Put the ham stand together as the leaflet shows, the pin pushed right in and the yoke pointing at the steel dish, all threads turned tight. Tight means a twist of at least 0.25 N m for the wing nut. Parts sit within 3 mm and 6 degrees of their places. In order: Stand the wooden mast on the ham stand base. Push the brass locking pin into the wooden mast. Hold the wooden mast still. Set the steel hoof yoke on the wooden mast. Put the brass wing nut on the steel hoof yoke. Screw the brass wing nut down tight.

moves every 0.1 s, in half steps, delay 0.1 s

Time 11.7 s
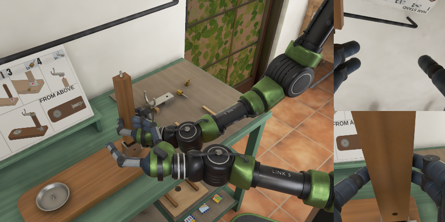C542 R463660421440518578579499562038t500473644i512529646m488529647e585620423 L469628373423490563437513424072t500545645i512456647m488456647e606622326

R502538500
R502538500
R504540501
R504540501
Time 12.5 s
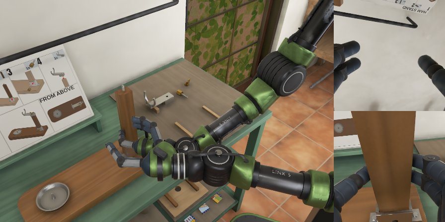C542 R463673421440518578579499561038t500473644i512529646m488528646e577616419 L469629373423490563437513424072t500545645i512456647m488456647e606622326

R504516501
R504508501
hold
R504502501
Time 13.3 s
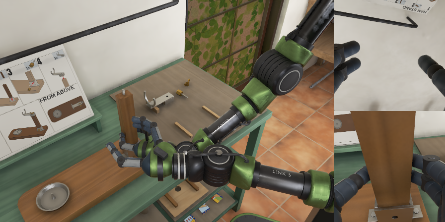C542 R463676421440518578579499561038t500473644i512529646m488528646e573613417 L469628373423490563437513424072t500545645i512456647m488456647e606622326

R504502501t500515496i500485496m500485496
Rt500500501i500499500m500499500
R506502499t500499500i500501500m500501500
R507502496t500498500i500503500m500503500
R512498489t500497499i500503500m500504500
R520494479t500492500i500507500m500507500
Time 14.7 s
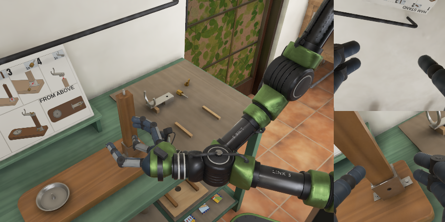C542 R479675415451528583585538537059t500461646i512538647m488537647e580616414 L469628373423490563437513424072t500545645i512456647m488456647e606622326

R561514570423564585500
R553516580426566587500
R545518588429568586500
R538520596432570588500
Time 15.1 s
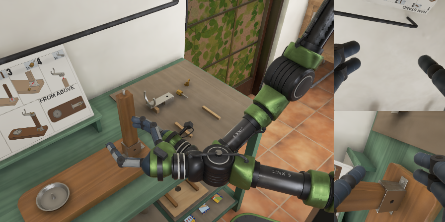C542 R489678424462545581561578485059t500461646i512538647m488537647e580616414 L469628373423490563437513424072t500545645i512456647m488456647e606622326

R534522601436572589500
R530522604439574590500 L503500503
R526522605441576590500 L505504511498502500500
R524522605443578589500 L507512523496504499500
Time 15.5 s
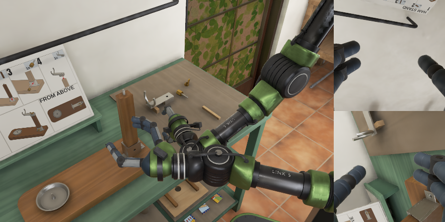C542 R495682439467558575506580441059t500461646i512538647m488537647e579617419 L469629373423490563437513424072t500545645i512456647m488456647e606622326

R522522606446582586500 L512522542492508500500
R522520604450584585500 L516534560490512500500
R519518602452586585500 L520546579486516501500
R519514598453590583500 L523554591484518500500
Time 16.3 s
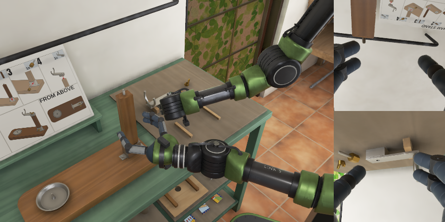C542 R501689471472569567407497464059t500461646i512538647m488537647e580619435 L473640392431497573427504431072t500545645i512456647m488456647e599624323

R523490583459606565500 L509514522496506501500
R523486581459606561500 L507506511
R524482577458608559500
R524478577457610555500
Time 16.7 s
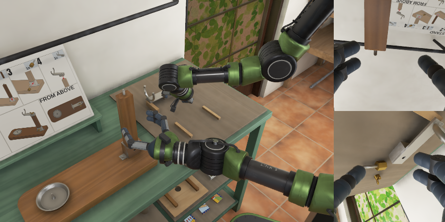C542 R504688483482574565408464517059t500461646i512538647m488537647e581620443 L475643398434500575425502434072t500545645i512456647m488456647e597624323

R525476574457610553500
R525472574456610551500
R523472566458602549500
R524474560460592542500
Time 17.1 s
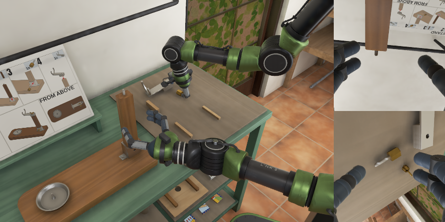C542 R508685497495586551458452577059t500461646i512538647m488538647e584620451 L475643398435500576424502435072t500545645i512456647m488456647e597624323

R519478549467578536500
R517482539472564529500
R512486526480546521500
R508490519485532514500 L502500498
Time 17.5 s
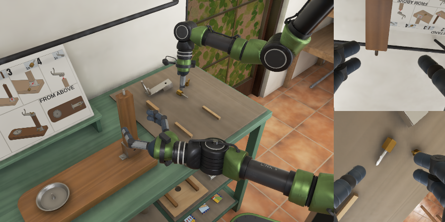C542 R511682505496594534508466594059t500461646i512538647m488538647e588620456 L475643398435500576424502435072t500545645i512456647m488456647e597624323

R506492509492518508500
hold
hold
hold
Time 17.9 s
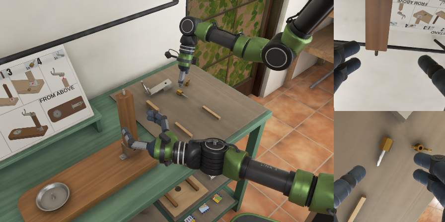C542 R512680507495596528524474593059t500461646i512538647m488538647e589621458 L475644398435500576424502435072t500545645i512456647m488456647e597624323

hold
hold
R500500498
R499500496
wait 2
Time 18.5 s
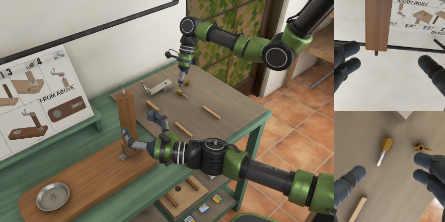C542 R512681507495596528524474593059t500461646i512538647m488538647e589621458 L475644398434500576424502435072t500545645i512456647m488456647e597624323

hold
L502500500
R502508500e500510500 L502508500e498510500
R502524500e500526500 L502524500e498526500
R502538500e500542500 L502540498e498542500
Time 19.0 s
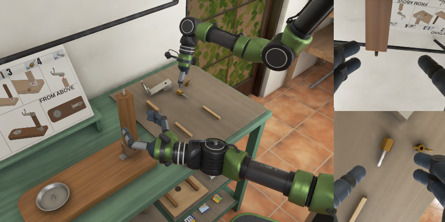C542 R512681507494596529524474593059t500461646i512538647m488538647e589621457 L475644398434500576424502434072t500545645i512456647m488456647e597625323

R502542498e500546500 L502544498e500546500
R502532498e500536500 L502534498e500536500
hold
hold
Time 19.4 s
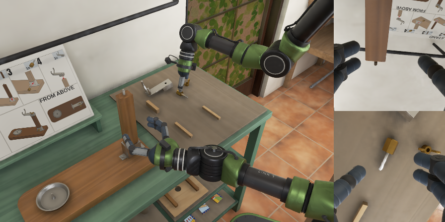C542 R512688507495596528524474593059t500461646i512538647m488538647e590627457 L475651398434500576424502435072t500545645i512456647m488456647e597631323

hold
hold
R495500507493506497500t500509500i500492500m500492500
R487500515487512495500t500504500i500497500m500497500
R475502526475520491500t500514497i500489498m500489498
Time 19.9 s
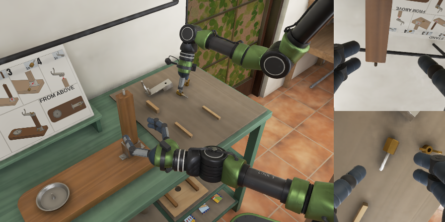C542 R512688507495596528524474593056t500463646i512537647m488536647e589628458 L475651398434499576424502435072t500545645i512456647m488456647e597632323

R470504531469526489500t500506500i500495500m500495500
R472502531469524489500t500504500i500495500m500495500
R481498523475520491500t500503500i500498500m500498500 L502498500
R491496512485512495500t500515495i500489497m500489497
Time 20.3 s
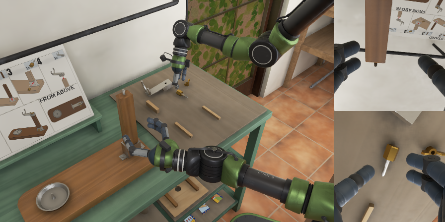C542 R507689511503599514535486593039t500473645i512529646m488528646e580622467 L475651398434500576424502434072t500545645i512456647m488456647e597632323

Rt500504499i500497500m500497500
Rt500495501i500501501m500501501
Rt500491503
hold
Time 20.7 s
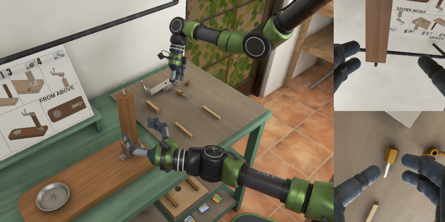C542 R506689513506600507539492592028t500478644i512524646m488524646e576618471 L475651398434500576424502435072t500545645i512456647m488456647e597632323

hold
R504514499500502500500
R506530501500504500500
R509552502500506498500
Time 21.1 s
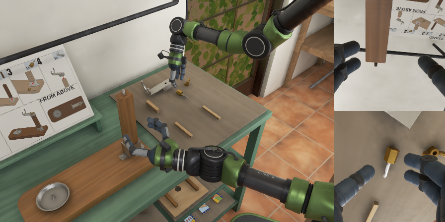C542 R506689513506600507539492592036t500473646i512526646m488526646e576618471 L475651398434500576424502435072t500545645i512456647m488456647e597632323

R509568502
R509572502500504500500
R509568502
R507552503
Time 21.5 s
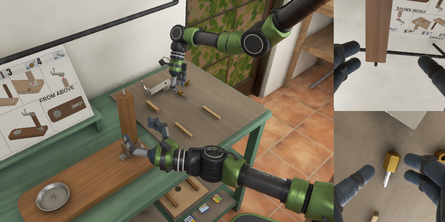C542 R507697513507600506542492591036t500473646i512526646m488526646e575617473 L475651398434500576424502435072t500545645i512456647m488456647e597632323

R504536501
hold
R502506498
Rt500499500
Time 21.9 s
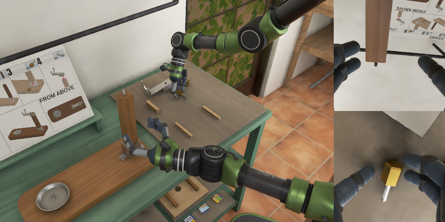C542 R508705514506600506542492590035t500473645i512526646m488526646e573614475 L475651398434500576424502435072t500545645i512456647m488456647e597632323

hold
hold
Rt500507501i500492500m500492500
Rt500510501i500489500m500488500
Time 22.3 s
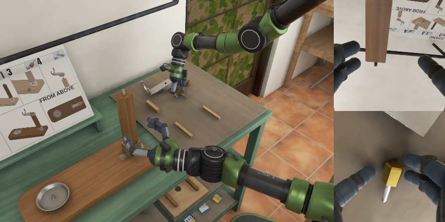C542 R508706514506600506542492590035t500474645i512526646m488526646e572614475 L475651398434499576424502435072t500545645i512456647m488456647e597632323

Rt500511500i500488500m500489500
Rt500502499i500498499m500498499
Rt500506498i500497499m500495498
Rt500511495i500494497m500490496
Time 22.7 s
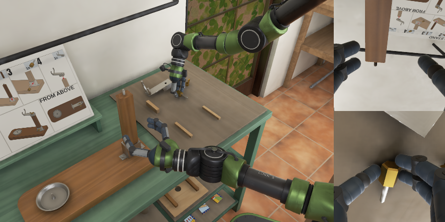C542 R507706514506600506542492590019t500481645i512515646m488518647e572614475 L475651398434499576424502434072t500545645i512456647m488456647e597632323

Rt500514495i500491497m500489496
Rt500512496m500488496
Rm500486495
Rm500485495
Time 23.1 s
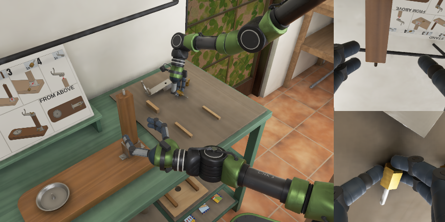C542 R508706514506600506542492590011t500486643i512510644m488518646e572614475 L475651398434500576424502435072t500545645i512456647m488456647e597632323

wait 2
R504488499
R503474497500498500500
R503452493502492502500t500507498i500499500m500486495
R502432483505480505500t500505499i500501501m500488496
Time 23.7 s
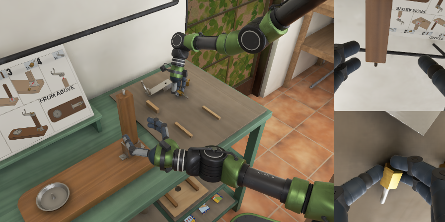C542 R508705514506600506542492590011t500486643i512510644m488518647e573615475 L475651398435500576424502435072t500545645i512456647m488456647e597632323

R501424452513456511500
R498424420519432518500t500507498i500499500m500487495
R492436383526410525500t500509497i500497499m500486495
R486450358529400528500t500510496i500496498m500485494
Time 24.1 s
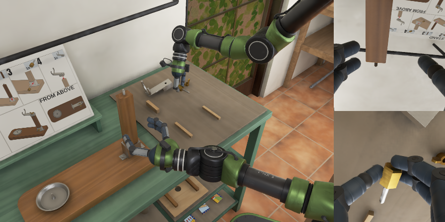C542 R508695509499599512525489596012t500485644i512510645m488517647e580622467 L475651398434500576424502435072t500545645i512456647m488456647e597632323

R480466342531396530500m500484494
R477476337530398530500i500496499m500483494
R475486337530400530500
R475490337530402530500
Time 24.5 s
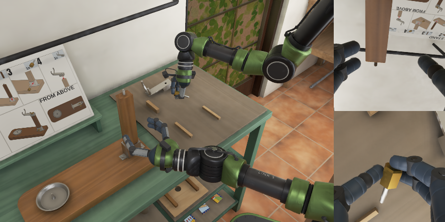C542 R504688486474594521474472592010t500485644i512509644m488517647e591630451 L475651398434499576424502434072t500545645i512456647m488456647e597632323

R475494339530404530500
R475496339528404531500
R476498341528404531500
R476500341528404533500
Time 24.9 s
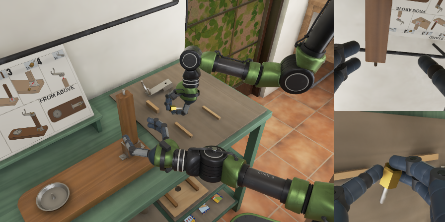C542 R499686460448584515438451561010t500485644i512508644m488517647e601633442 L475651398434499576424502434072t500545645i512456647m488456647e597632323

R472504342528402534500
R470506343531398536500
R465512346533394537500
R458516354536392539500
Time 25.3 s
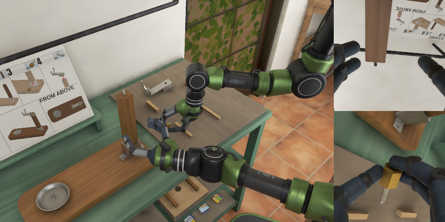C542 R494687434431572494428432514010t500485644i512508644m488517647e606634438 L475651398434499576424502434072t500545645i512456647m488456647e597632323

R452524373535398537500
R450530397533406536500
R449534430530420530500
R451532456525434527500t500510497i500498499m500483493
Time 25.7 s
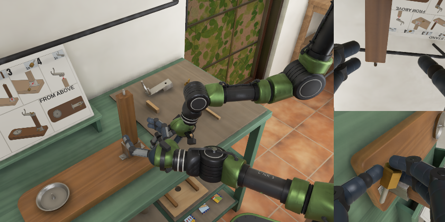C542 R486690412429561466450422463010t500485644i512508644m488517647e602633436 L475651398434500576424502434072t500545645i512456647m488456647e597632323

R458526479519452520500
R470518495514468515500
R482510500
R492504502505492505500
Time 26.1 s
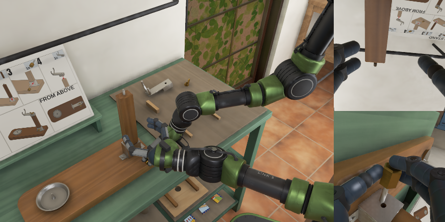C542 R479695406434558451476423441010t500485644i512508644m488517647e595632435 L475651398434500576424502434072t500545645i512456647m488456647e597632323

hold
hold
hold
hold
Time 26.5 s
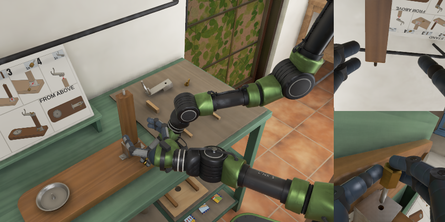C542 R478696406435557450480424439010t500485644i512508644m488517647e594632435 L475651398434499576424502435072t500545645i512456647m488456647e597632323

R501496504500502502500
R499494506501502504500
R498494509
R494494512
R494496512m500482492
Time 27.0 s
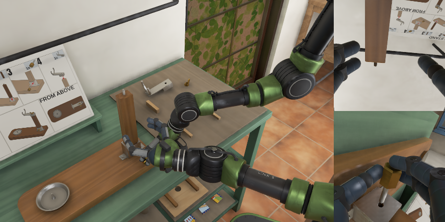C542 R477695407434557451480423439010t500485644i512508644m488517647e595632435 L475651398434499576424502435072t500545645i512456647m488456647e597632323

R492496512
R492498512
R492498512
R494498512
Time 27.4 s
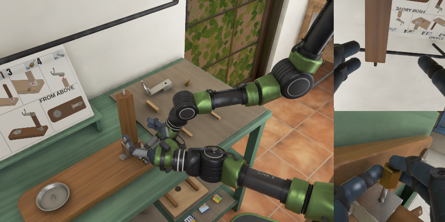C542 R476695408434556451480423439010t500485644i512508644m488517647e593631435 L475651398434500576424502435072t500545645i512456647m488456647e597632323

R494498512
R494498512
R492498512
R492498512
